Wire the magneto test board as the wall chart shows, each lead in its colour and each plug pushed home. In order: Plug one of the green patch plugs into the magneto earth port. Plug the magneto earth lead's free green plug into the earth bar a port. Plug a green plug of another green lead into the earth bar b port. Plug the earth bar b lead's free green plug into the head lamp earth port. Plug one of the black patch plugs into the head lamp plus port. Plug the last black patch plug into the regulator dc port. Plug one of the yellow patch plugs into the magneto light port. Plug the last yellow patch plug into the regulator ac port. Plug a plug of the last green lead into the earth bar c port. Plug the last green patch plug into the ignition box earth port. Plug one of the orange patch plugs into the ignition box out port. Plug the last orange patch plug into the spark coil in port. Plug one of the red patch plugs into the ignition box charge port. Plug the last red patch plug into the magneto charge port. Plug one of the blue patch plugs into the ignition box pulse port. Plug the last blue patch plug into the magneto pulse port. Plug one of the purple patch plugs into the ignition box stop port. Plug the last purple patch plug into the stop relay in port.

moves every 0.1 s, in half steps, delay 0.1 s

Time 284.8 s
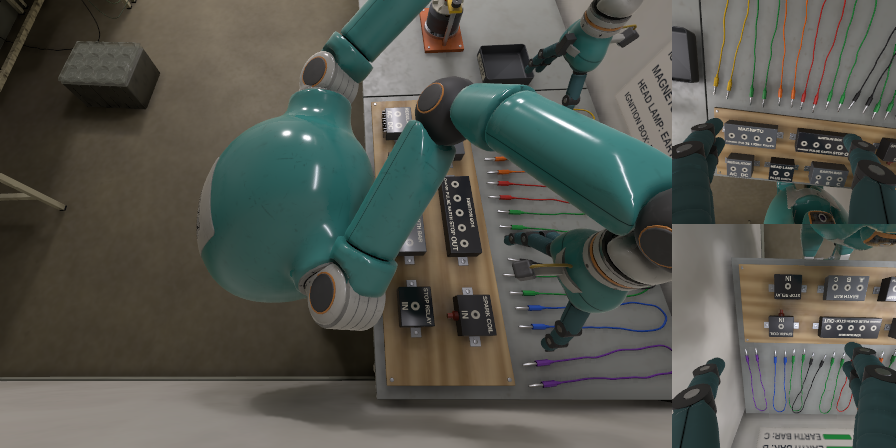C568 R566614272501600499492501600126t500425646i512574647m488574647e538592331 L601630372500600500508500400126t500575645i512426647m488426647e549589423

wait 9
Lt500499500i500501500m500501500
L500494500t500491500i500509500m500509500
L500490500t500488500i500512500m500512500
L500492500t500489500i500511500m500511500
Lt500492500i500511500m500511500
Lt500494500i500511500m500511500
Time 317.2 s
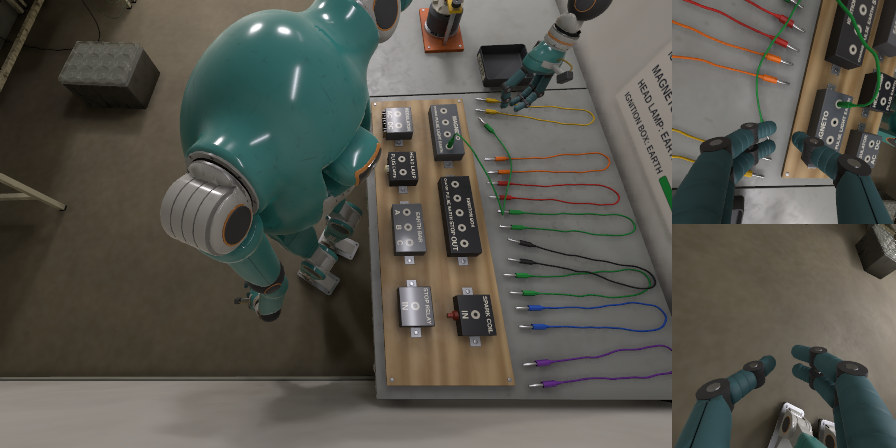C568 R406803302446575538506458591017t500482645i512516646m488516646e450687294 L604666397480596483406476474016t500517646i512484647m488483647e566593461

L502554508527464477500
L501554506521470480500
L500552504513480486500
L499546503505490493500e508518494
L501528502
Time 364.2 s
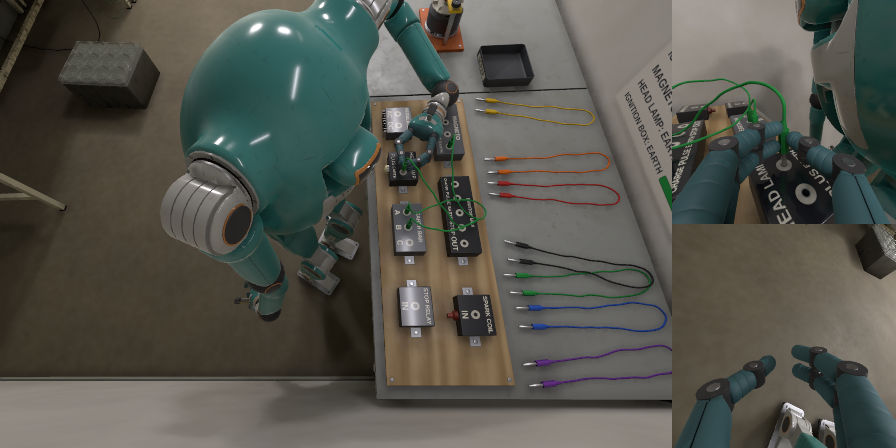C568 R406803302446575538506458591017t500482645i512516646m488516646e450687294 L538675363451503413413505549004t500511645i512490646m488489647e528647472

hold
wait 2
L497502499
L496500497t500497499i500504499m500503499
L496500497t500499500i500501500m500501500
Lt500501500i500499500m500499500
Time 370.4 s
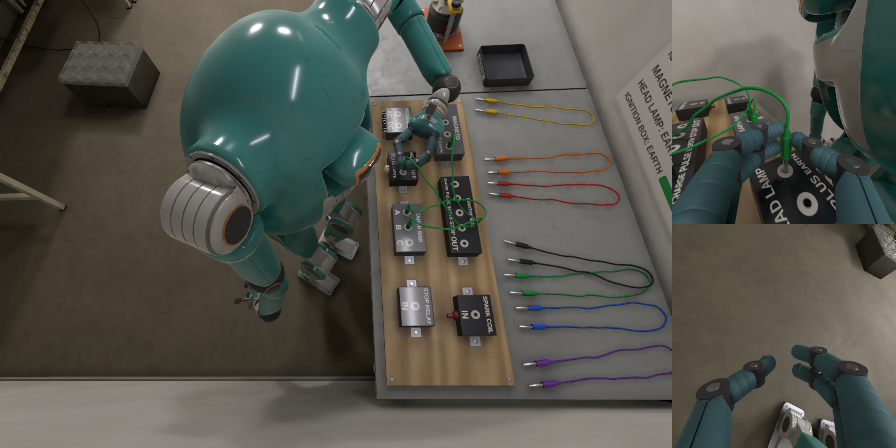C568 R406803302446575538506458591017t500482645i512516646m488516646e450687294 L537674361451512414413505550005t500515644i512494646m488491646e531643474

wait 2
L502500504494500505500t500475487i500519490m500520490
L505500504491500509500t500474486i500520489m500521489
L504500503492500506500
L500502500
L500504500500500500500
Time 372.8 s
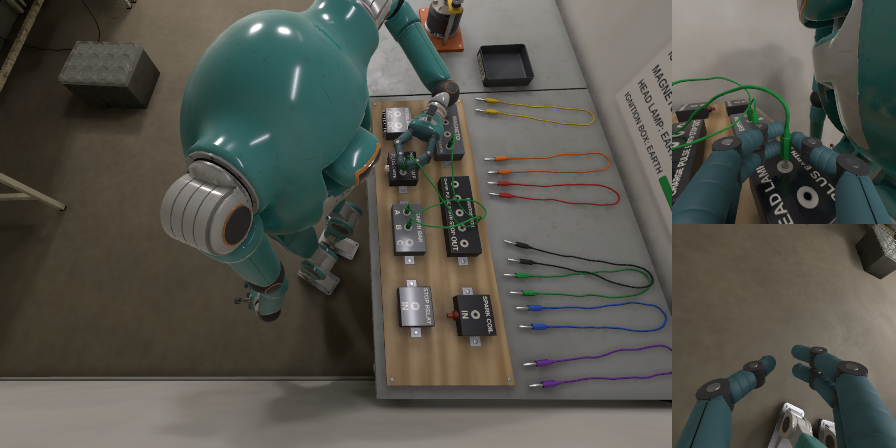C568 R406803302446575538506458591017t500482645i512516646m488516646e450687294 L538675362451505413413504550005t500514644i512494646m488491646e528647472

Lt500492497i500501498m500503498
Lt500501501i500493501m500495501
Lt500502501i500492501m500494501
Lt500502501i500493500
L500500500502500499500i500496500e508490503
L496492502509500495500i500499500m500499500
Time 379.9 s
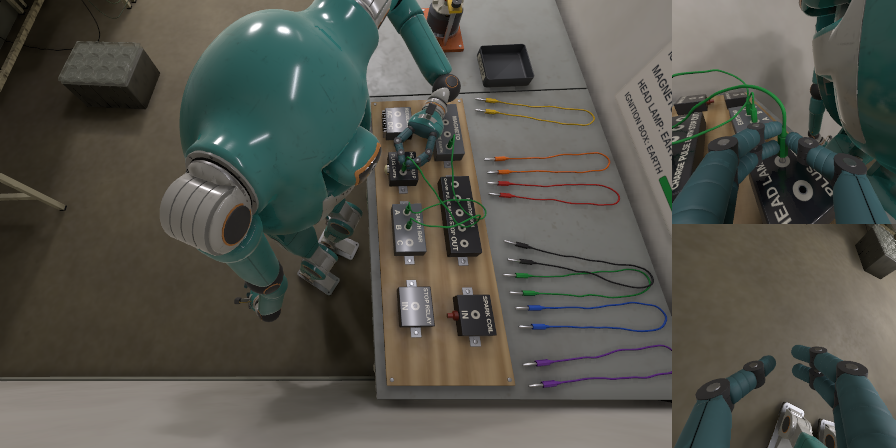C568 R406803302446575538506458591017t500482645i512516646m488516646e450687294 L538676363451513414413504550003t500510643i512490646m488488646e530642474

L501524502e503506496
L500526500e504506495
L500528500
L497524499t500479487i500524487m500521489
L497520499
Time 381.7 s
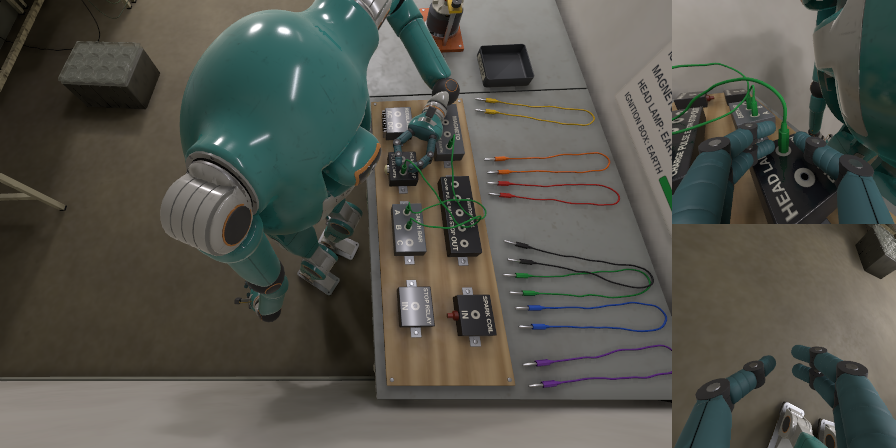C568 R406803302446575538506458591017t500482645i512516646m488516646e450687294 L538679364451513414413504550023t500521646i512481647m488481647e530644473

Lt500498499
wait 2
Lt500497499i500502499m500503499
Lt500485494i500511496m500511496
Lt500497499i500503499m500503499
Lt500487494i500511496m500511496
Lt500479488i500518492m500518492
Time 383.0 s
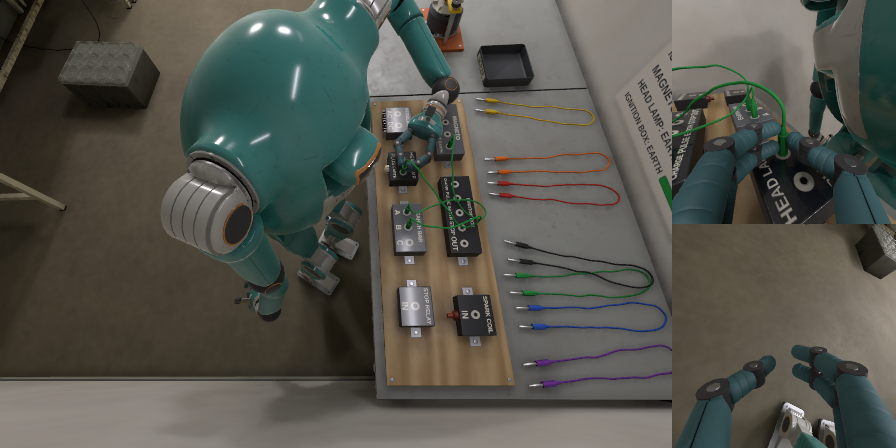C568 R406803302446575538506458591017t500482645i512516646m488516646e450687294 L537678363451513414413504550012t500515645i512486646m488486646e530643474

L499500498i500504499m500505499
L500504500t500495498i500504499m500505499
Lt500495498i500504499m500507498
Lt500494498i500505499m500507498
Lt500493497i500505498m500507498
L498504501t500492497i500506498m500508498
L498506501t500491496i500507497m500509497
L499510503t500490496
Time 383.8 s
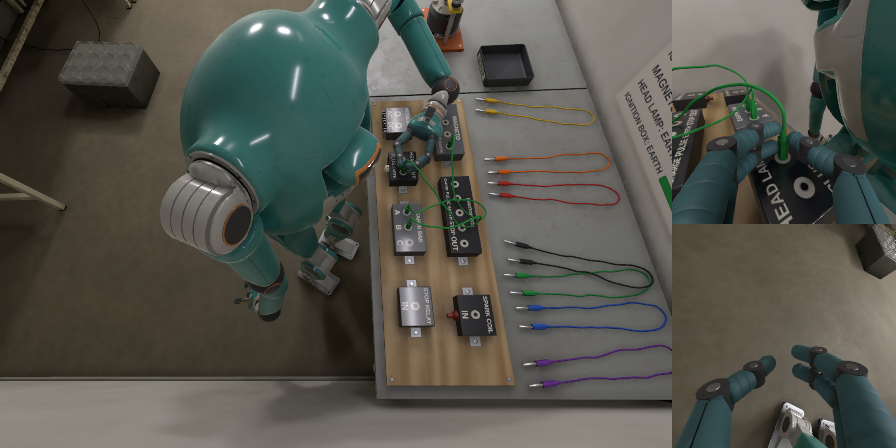C568 R406803302446575538506458591017t500482645i512516646m488516646e450687294 L537678363451514414413503550006t500512645i512489646m488487646e531643473

L499512503t500489495i500508497m500510496
L500514500
L500516500t500488495i500509497m500512496
L499516503
L499514503t500487494i500511495m500513495
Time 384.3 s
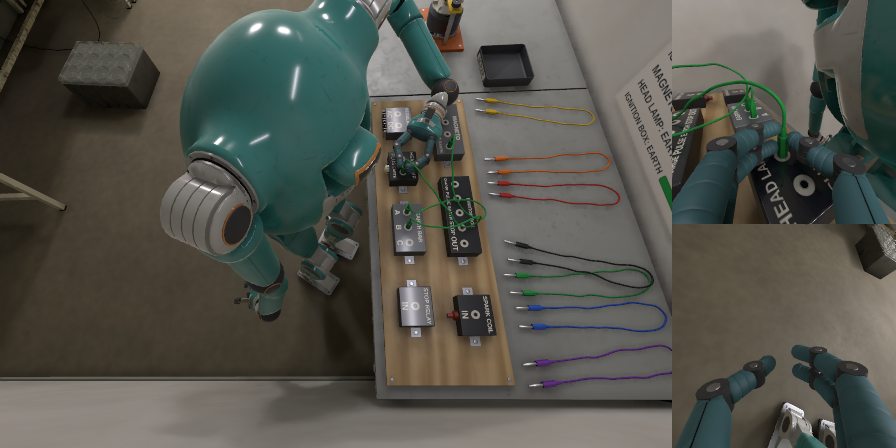C568 R406803302446575538506458591017t500482645i512516646m488516646e450687294 L537679363451513414413503550006t500511644i512489646m488487647e530644473

L501514502t500486494i500512495m500514495
Lt500485493i500513494m500515494
hold
Lt500484492i500514494m500516493
Lt500483491
Lt500482491i500515493m500517493
L500508500t500484492i500513494m500515494
L500502500t500493497i500506497m500508497
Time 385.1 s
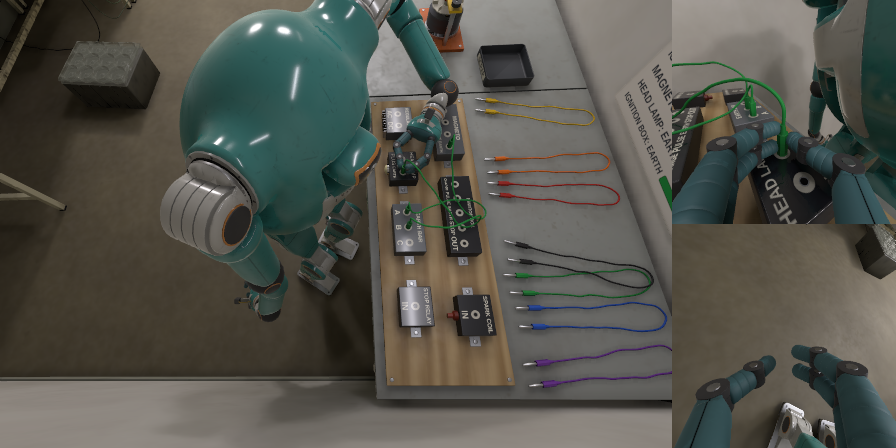C568 R406803302446575538506458591017t500482645i512516646m488516646e450687294 L537679363451513414413503550005t500511644i512489646m488487647e530644473

L502498504t500503500i500498500m500500499
L505496511t500507501i500495500m500497500
L513488520t500507502i500495501m500497500
L522476529t500505501
L530466527509498504500t500501500
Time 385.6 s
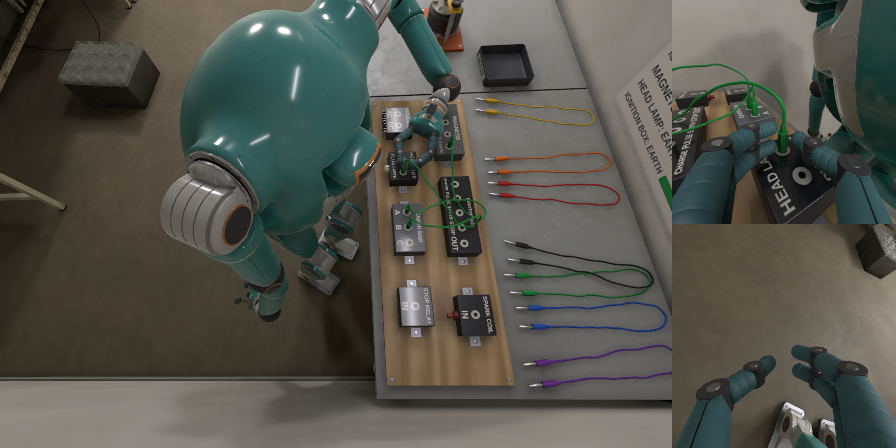C568 R406803302446575538506458591017t500482645i512516646m488516646e450687294 L539677366451514414413503550016t500517646i512485647m488484647e530642474

L534460514526496511500e542426517
Re500500500 L537458501540492518500e565400512
L537458490548488518500e572394499
L539460480550484519500e566408489
L543462474550482519500
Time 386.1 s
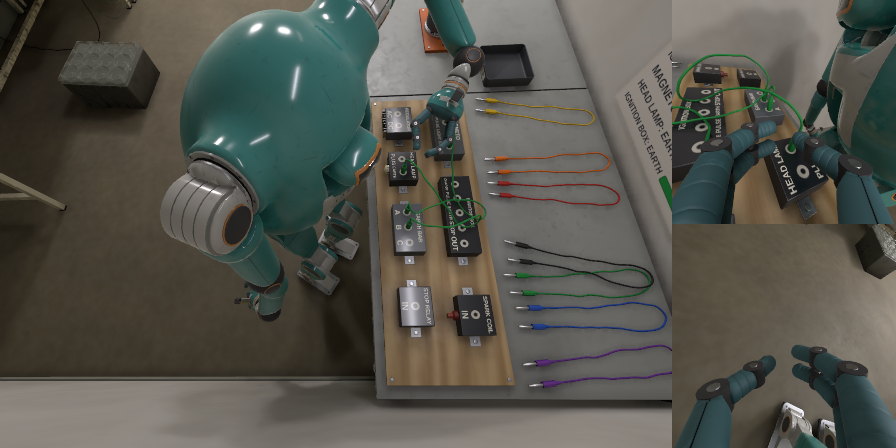C568 R406803302446575538506458591017t500482645i512516646m488516646e450687294 L550666367455538419411474538017t500517645i512484647m488484647e546616476

L543468469548480518500
L545472466547478517500e564428458
L547476465544474516500e550468461
Re497500499 L546476463543472514500e548504462
L546478458542472512500e551534458
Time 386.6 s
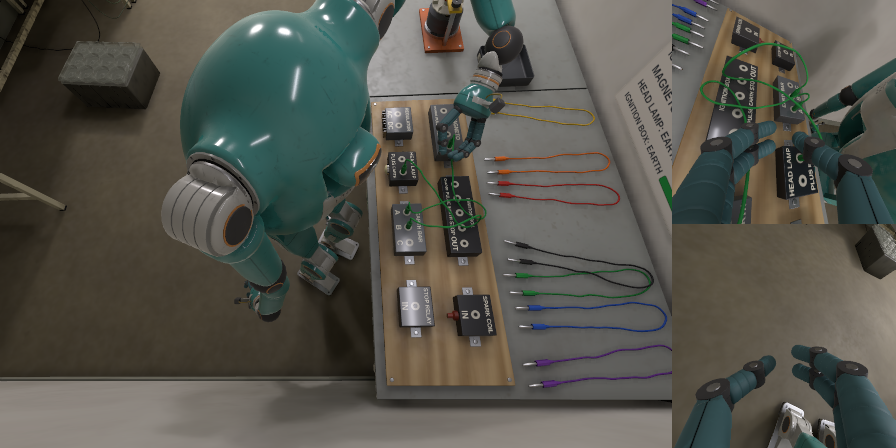C568 R406803302446575538506458591017t500482645i512516646m488516646e451687294 L562659358462564433413451503017t500517645i512484647m488484647e562603466

L551482454541470510500e559542445
L553486450541466510500
L554488448541466506500
L556490447540464504500
L555494445538464503500
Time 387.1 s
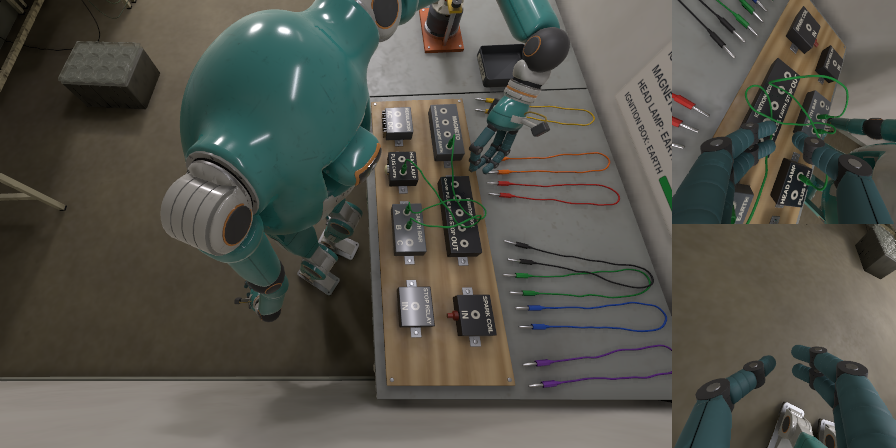C568 R406803302446575538506458591017t500482645i512516646m488516646e450687294 L577656345473584453422452459017t500517645i512484647m488483647e579612446

L555498445535464502500
L557504444533464499500
L557508444532462497500
L556512442529464496500
L556518442529464494500
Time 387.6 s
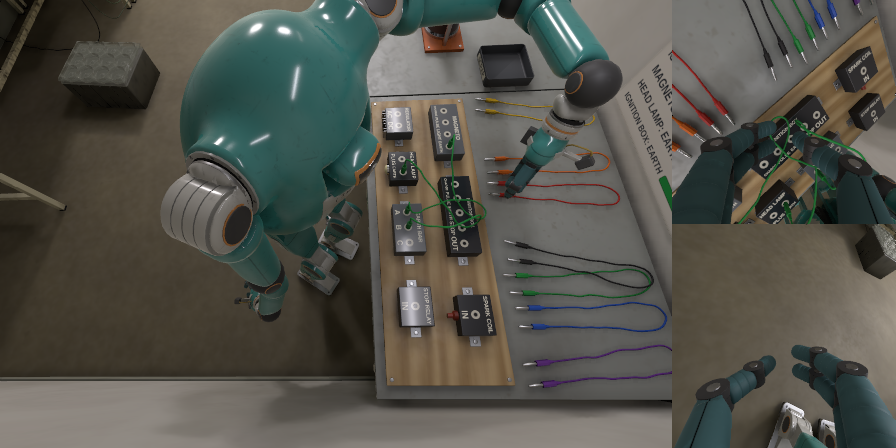C568 R406803302446575538506458591017t500482645i512516646m488516646e450687294 L592658330486596474443471423017t500517645i512484647m488483647e591613419

L558528441528464493500
L557536444527464491500
L553546446524466490500
L549556450520470490500
L540564459514478493500
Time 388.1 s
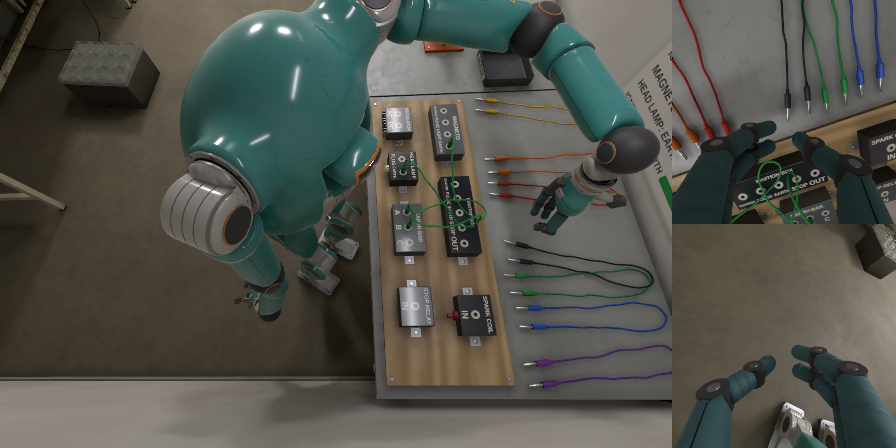C568 R406803302446575538506458591017t500482645i512516646m488516646e450687294 L607669316498600496469495405017t500517645i512484647m488483647e592615391

L528566472508486494500e488518450
L517562485e491520473
L508548494e495520489
L502528499
hold
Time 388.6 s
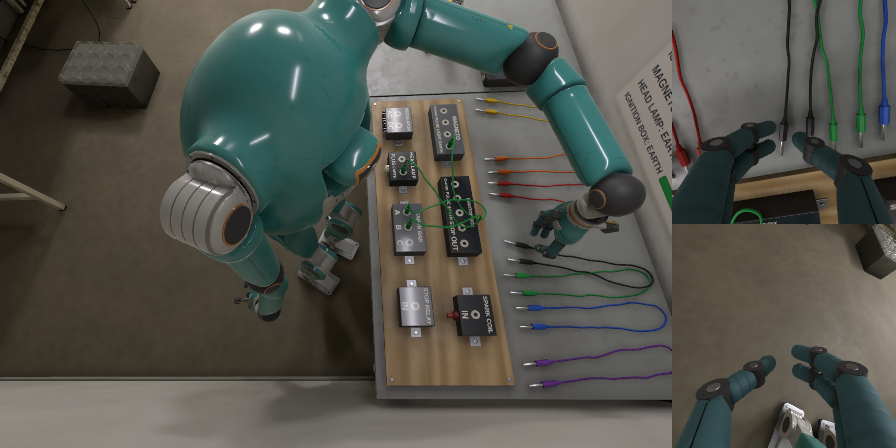C568 R406803302446575538506458591017t500482645i512516646m488516646e450687294 L611682311500600500475500403017t500517645i512484647m488483647e590619383

hold
hold
L495530503501504502500
L488558504503506501500
L490556503
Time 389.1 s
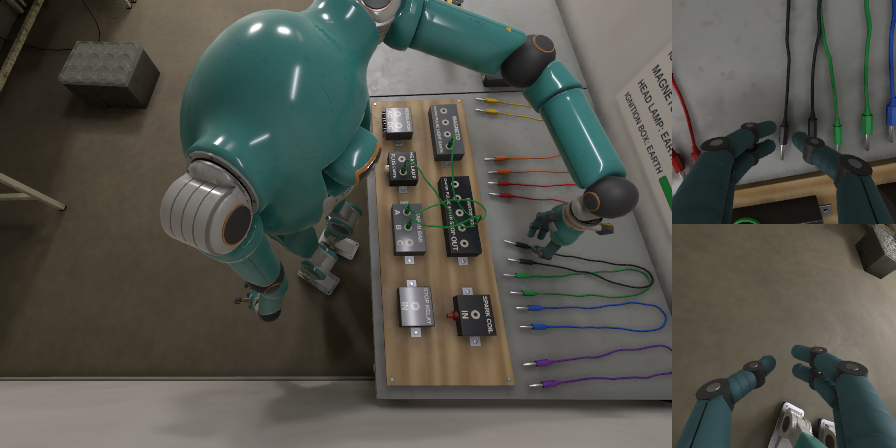C568 R406803302446575538506458591017t500482645i512516646m488516646e450687294 L610687312500600500473500404017t500517645i512484647m488483647e589620384

L497532499t500496500i500505500m500504500
L500522500i500506500m500505500
L500520500t500496501i500506500m500505500
Lt500496500i500506500m500505500
Lt500501500i500506500m500501500
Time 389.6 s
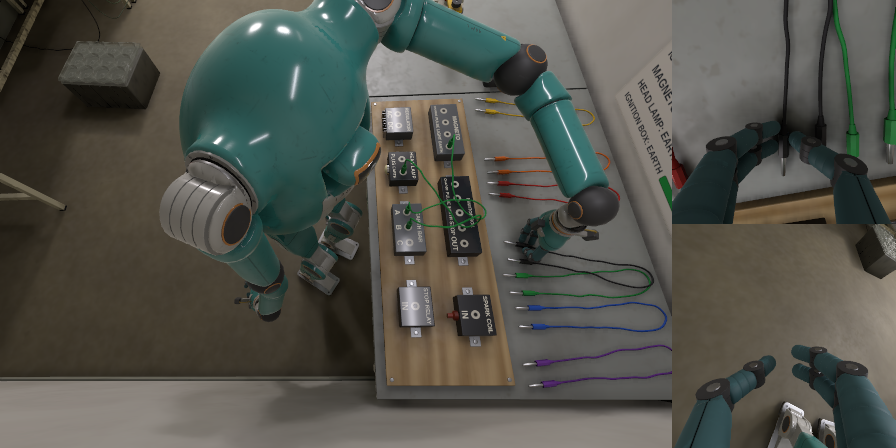C568 R406803302446575538506458591017t500482645i512516646m488516646e450687294 L610693312500600500473500404009t500514646i512488647m488487647e588625383

L499516503t500499500i500501500
Lt500490496i500507497m500508497
Lt500480491i500514494m500514494
Lt500475486i500519490m500519491
Lt500478488i500518491m500518492
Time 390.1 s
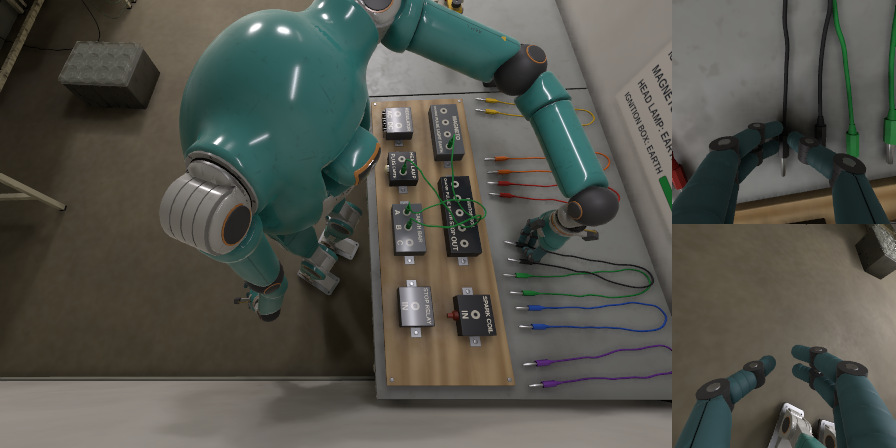C568 R406803302446575538506458591017t500482645i512516646m488516646e450687294 L610693312500600500473500404004t500511644i512491646m488488646e588625383

L498508501t500481491i500515493m500516494
L498500501t500483492i500514494m500514494
L498488501t500485493i500513495m500513495
L498470501i500512495m500512495
L496444502t500486494
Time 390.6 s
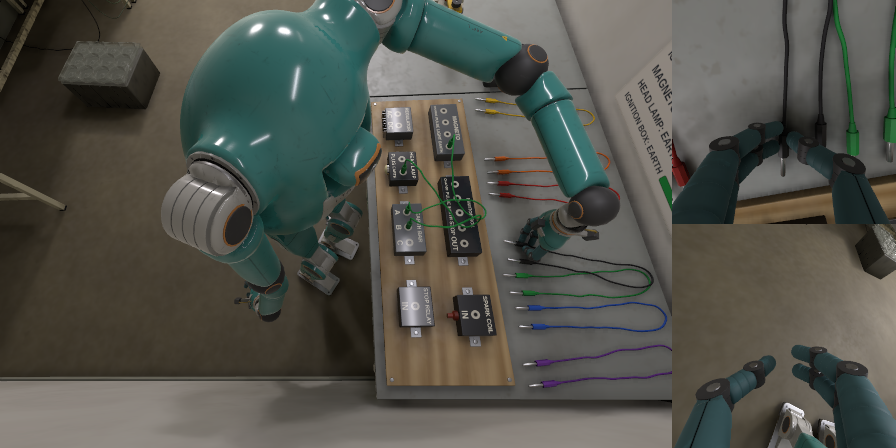C568 R406803302446575538506458591017t500482645i512516646m488516646e450687294 L610690312500600500473500404004t500511644i512491646m488488646e589624383

L492430506498502501500i500511495e512462519
L484418513492512506500t500487494m500511496e515458535
L478410523486524512500
L470416529480532514500
L464424534476538515500
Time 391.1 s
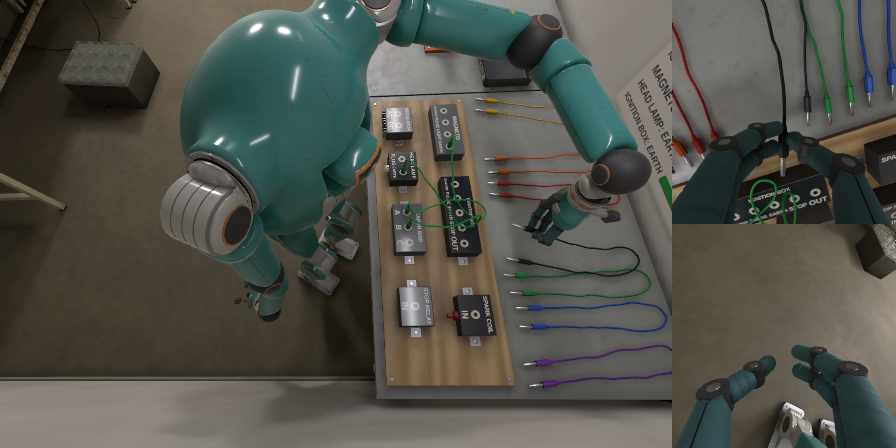C568 R406803302446575538506458591017t500482645i512516646m488516646e450687294 L606671315495600493461491408005t500511645i512491646m488488646e592616391

L458436537472540515500
L457444540470540515500
L454452542469542514500
L452460542465542511500
L450468543462540508500
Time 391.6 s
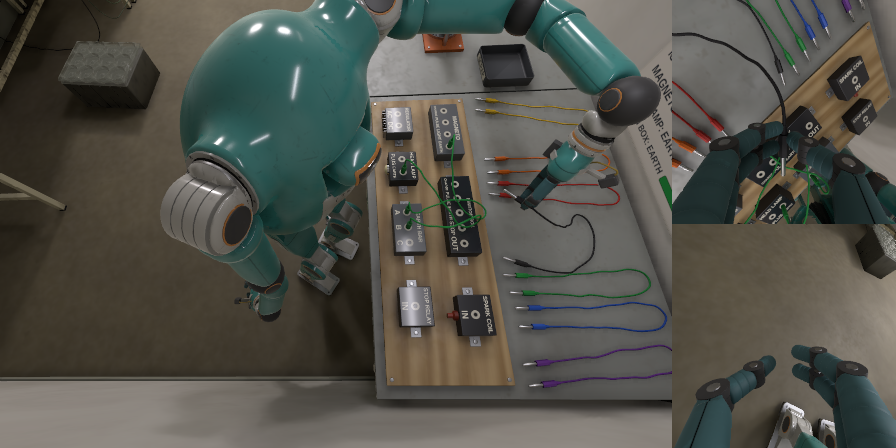C568 R406803302446575538506458591017t500482645i512516646m488516646e450687294 L592653327474592469431460439005t500511645i512491646m488488646e591614417

L449472546461540507500
L449478546460538505500
L449484546457538504500
L448488547455536500500
L448492547454534499500
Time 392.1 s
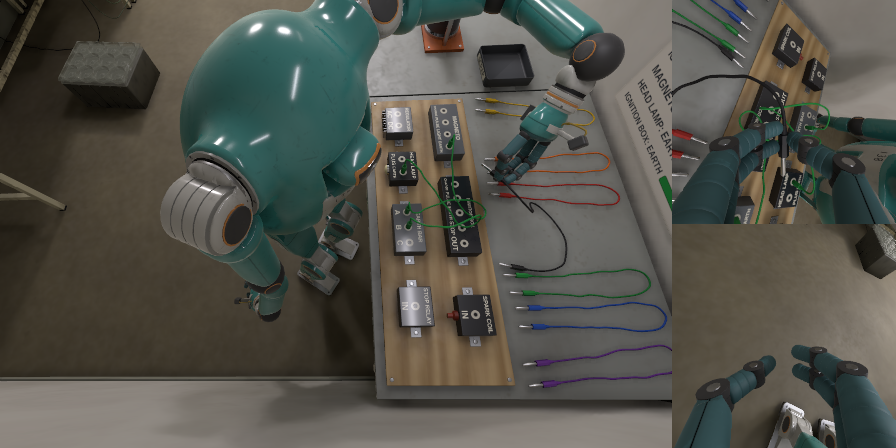C568 R406803302446575538506458591017t500482645i512516646m488516646e450687294 L579647338458576450420443481005t500511645i512491646m488488646e584618435

L445496546452532498500
L445502546451530496500
L444506549450528494500
L444510549449526492500
L443516547448524491500
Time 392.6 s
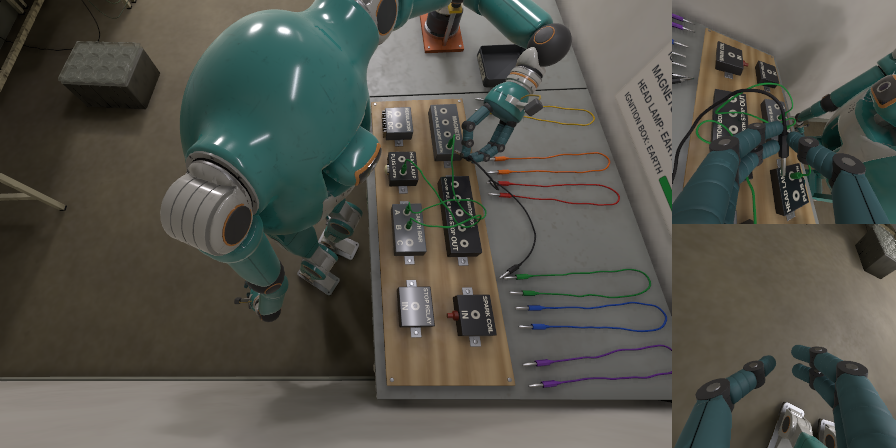C568 R406803302446575538506458591017t500482645i512516646m488516646e450687294 L563646352444548432419452533005t500511645i512491646m488488646e565629459

L443522547448520491500
L442528550448516491500
L442534550448514491500
L443540547450512490500
L448544542454510490500
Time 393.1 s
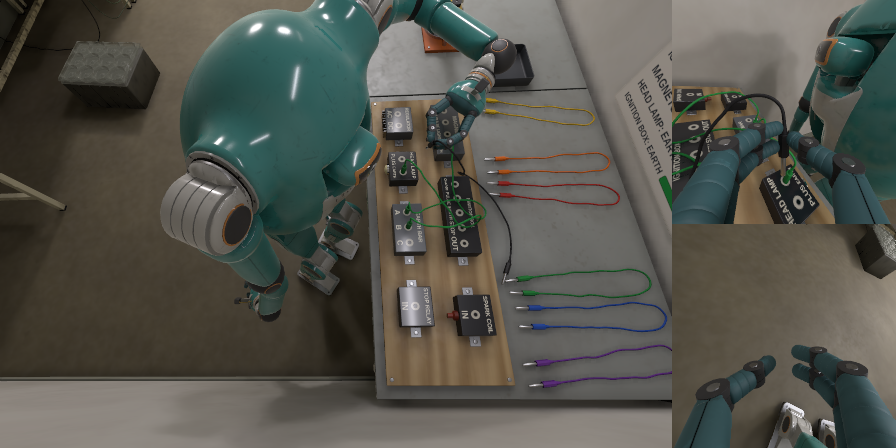C568 R406803302446575538506458591017t500482645i512516646m488516646e450687294 L547653365438518424422484560005t500511645i512491646m488488646e538648468

L456546536461506490500
L462546531470504493500
L472542523481502494500
L479534515492502497500
L488520508497502499500
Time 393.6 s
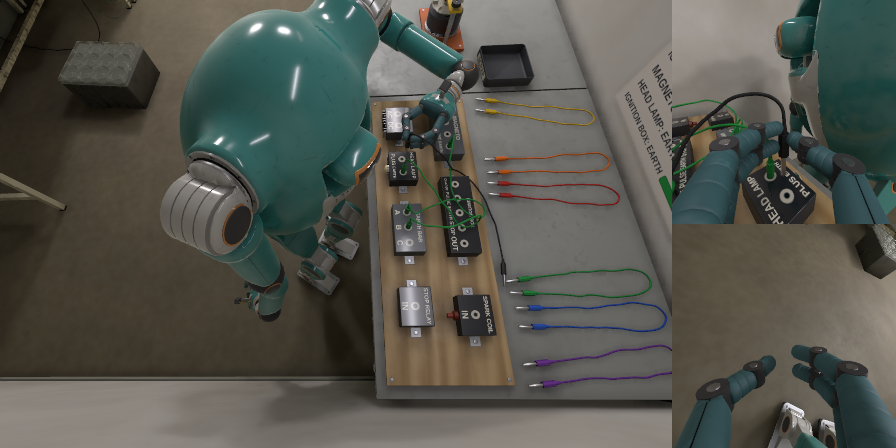C568 R406803302446575538506458591017t500482645i512516646m488516646e450687294 L538664372436503423423504564005t500511645i512491646m488488646e520657467

hold
hold
L500500500
hold
L501502502
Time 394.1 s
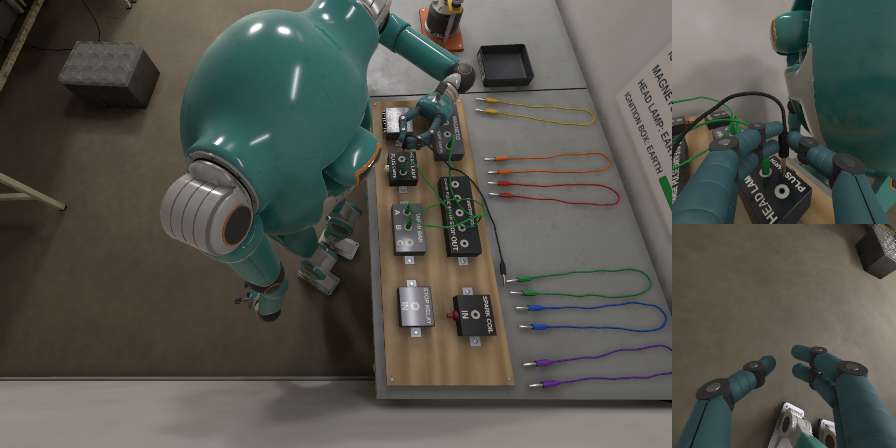C568 R406803302446575538506458591017t500482645i512516646m488516646e450687294 L537665373436503423423504564005t500511645i512491646m488488646e519657467

L505516504
L508530507
L503528501
L497520495
L495514494
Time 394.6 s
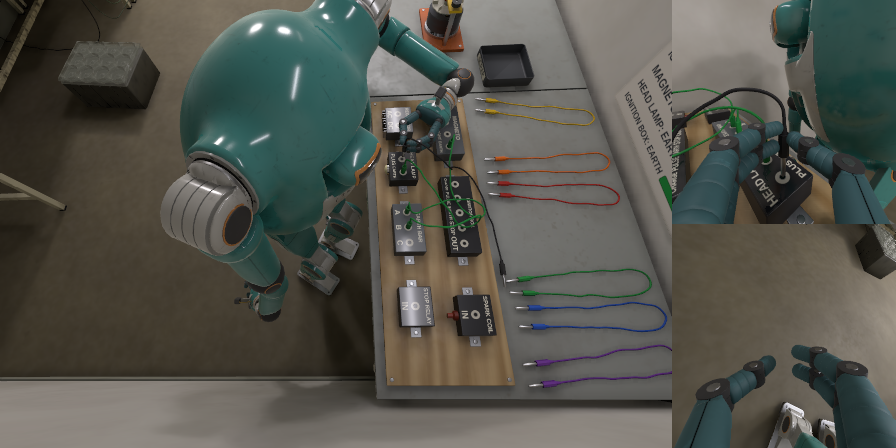C568 R406803302446575538506458591017t500482645i512516646m488516646e450687294 L538670373436503423423504564005t500511645i512491646m488488646e519658466

L497512495500498500500
L500514500
L503516505
L503514505
L504510503
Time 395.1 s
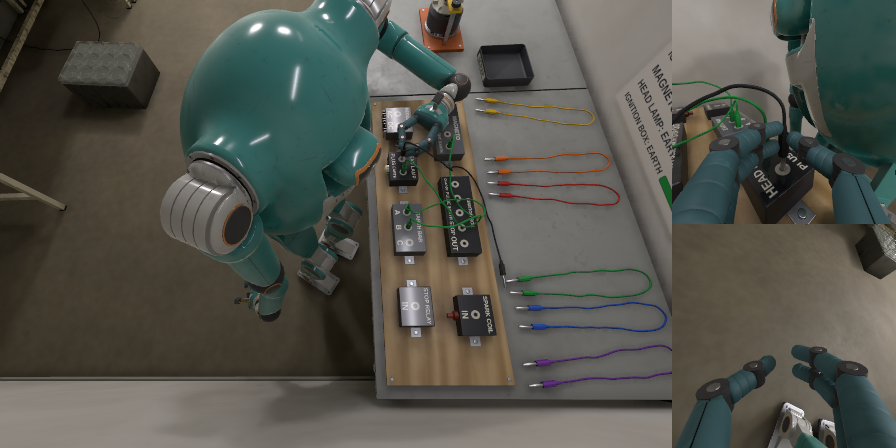C568 R406803302446575538506458591017t500482645i512516646m488516646e450687294 L538674373437502423423504563005t500511645i512491646m488488647e518660465

L501508502502500499500
L500506500
L499504498504500498500
L499502498504500495500
hold
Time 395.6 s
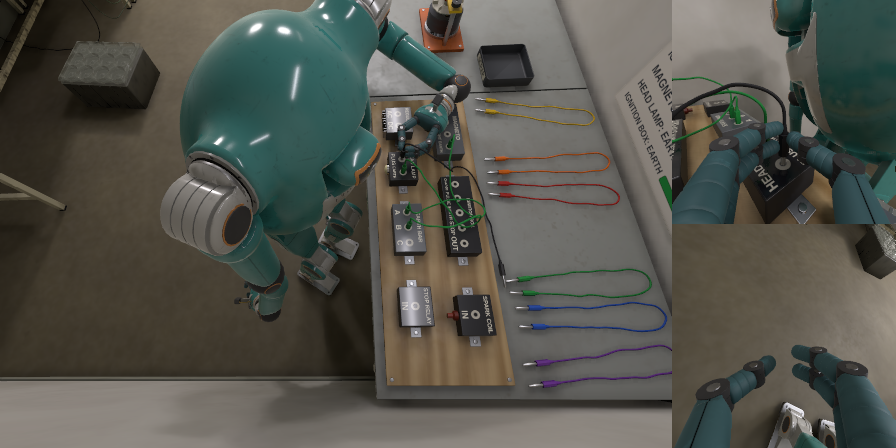C568 R406803302446575538506458591017t500482645i512516646m488516646e450687294 L538675373437504423423504564005t500511645i512491646m488488647e518660465

hold
hold
Lt500488495i500510496m500510496
Lt500492496i500506497m500507497
Lt500499499i500499499m500501499
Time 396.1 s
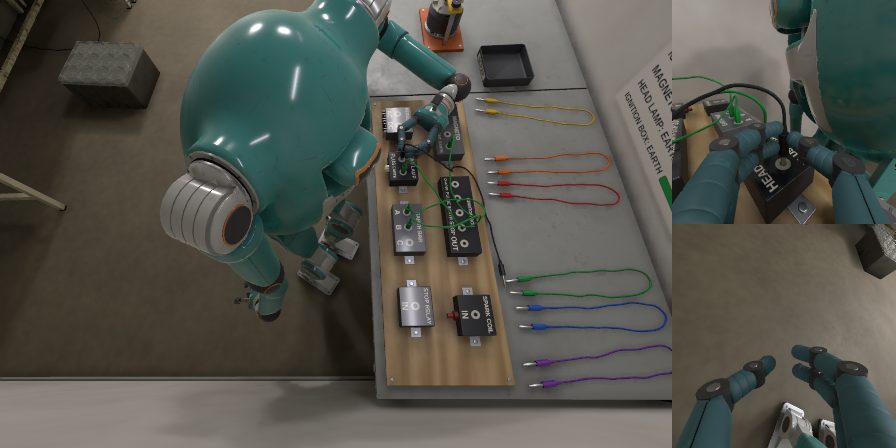C568 R406803302446575538506458591017t500482645i512516646m488516646e450687294 L538675373437505423423504564005t500512645i512491646m488488647e519659465

Lt500504501i500495500m500497500
Lt500504501i500494501m500497500
Lt500504501
L499498498t500502500i500498500
L497492499507500496500
